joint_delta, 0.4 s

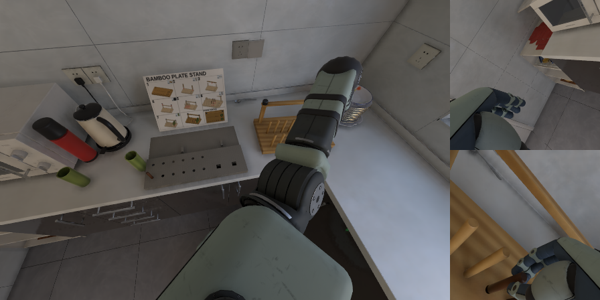R joints 148 65 -79 77 -37 2 -15, 180 -752 907, 0 0 -100, 62 -79 0, 5, tips 12 30 104, 20 49 105, 5 47 104, -9 35 49. L joints 157 -8 -58 120 -31 -10 6, 411 455 1155, 1 0 -100, -82 -58 -1, 81, tips 13 10 103, 18 -89 104, 3 -89 105, -11 -90 102. Torso joints 780. Base. Head -48 56. Camera 100 -55 1501, 37 -41 -83, -74 -67 0

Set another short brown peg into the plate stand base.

R498506506494504499499495t501504499i499497499m500499499r500500500 B500500500 E501500
